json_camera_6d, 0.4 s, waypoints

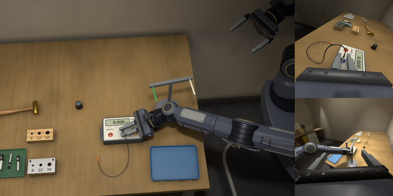R 359 -219 1529, -79 60 -9, -59 -72 37, 110. L -100 140 1699, -89 38 27, -28 -89 36, 17. Camera 2423, 1 -48 -88
{"right": {"position": [0.359, -0.219, 1.529], "rotation": [-0.164, -0.348, -0.923, -0.588, -0.717, 0.375], "gripper": 0.110}, "left": {"position": [-0.100, 0.140, 1.699], "rotation": [-0.372, -0.243, -0.896, -0.275, -0.893, 0.357], "gripper": 0.017}}

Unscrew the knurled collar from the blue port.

{"right": {"position": [0.359, -0.219, 1.529], "rotation": [-0.163, -0.347, -0.924, -0.588, -0.717, 0.373], "gripper": 0.110}, "left": {"position": [-0.100, 0.141, 1.699], "rotation": [-0.404, -0.512, -0.758, 0.224, -0.859, 0.461], "gripper": 0.017}}
